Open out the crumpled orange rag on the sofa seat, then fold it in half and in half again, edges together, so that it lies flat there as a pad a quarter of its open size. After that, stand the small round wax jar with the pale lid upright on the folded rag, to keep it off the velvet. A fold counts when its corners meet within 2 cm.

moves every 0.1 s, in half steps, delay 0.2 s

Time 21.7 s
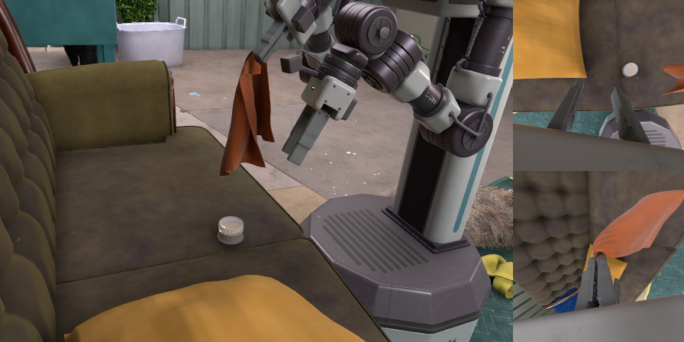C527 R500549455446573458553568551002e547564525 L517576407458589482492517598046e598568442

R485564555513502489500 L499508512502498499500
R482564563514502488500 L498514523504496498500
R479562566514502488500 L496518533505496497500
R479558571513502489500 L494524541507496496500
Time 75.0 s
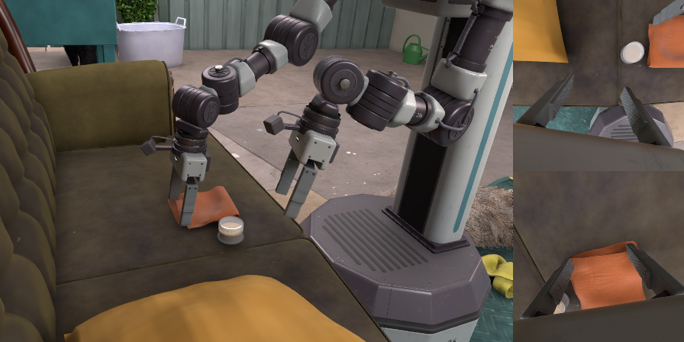C527 R466628449486599494462500592094e523544504 L518601415472595490490508599083e596567455

R507490505
R506476504
R511464504498500501500
R522464509498500501497
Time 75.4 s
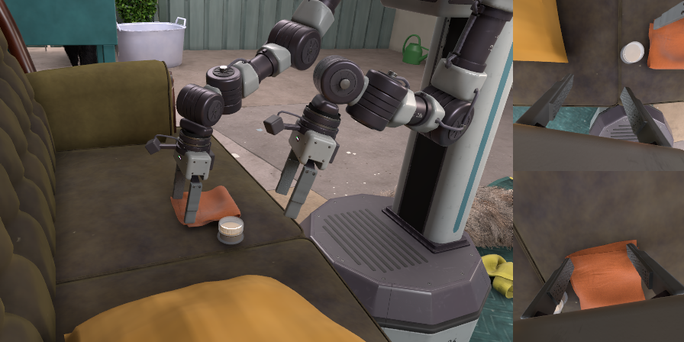C527 R468627450486599495461500592094e525547507 L518601415472596490490508599083e596567455

R540470518499500503500
R555478524499500503500
R566490530499500503500
R569500530499500503497
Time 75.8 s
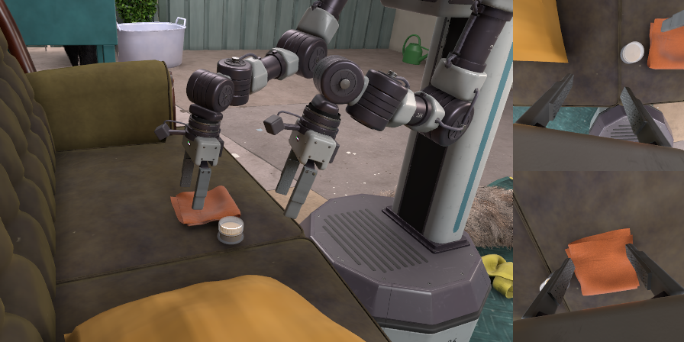C527 R473620452484599494461500592091e530553512 L518601415472596490490508599083e596567455

R563514527499500503500
R547524519499500503500
R529534513
R517540507
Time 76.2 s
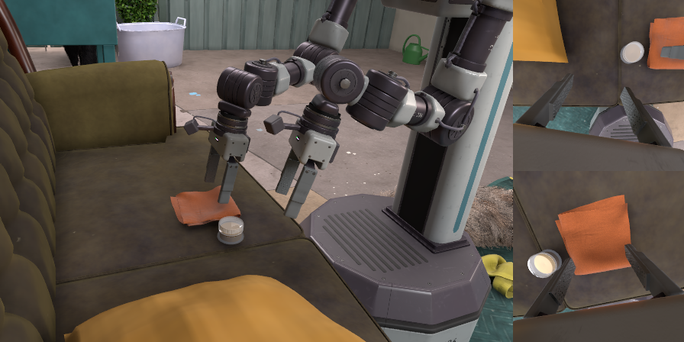C527 R486620457482598493462500592088e540561521 L518600415472595490490508599083e596567455

R509536504
R506530504
R504516503
hold
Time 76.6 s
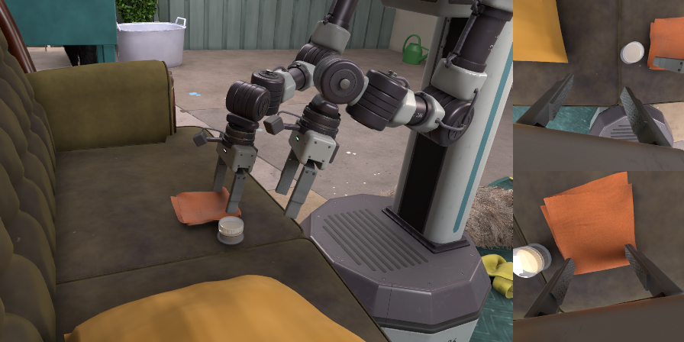C527 R489627459482598493462500592088e543562525 L518601415472595490490508599083e596567455

hold
hold
R501486502
R499470503
R496458509501496502500
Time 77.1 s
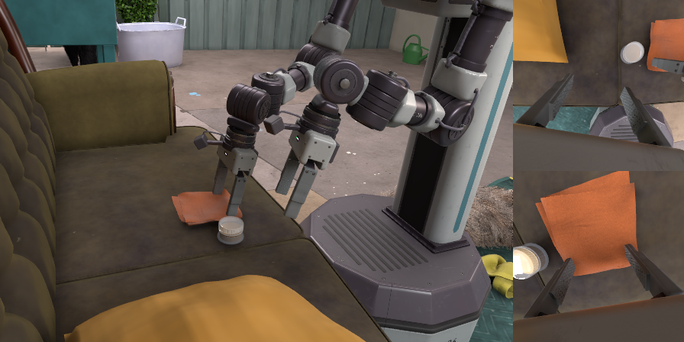C527 R489628459482598493461500592088e543563525 L518601415472595490490508599083e596567455

R488454517501490502500
R478458531503478505500
R469466545505466506500
R458478559506454508500
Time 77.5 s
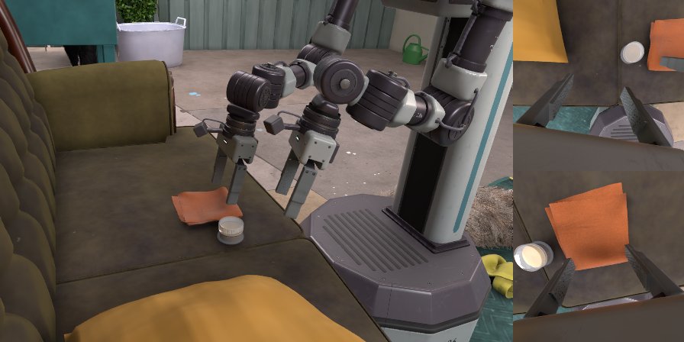C527 R488621461482598492459499591088e544563526 L518601415472595490490508599083e596567455

R449484568509448509500
R445488574510444511500
R446488572511444513500
R450490570511446513500
